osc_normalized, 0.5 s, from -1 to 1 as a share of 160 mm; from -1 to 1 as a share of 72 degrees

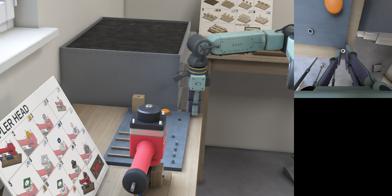R 478 -320 12, -1 -7 -100, -12 -99 7, 10. Base. Camera 843 1219 628, -11 -93 -34, -99 11 3

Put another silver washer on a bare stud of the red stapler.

[0.056, 0.097, 0.287, 0.000, 0.000, 0.027, 0.87, 0.000, 0.000, 0.000]
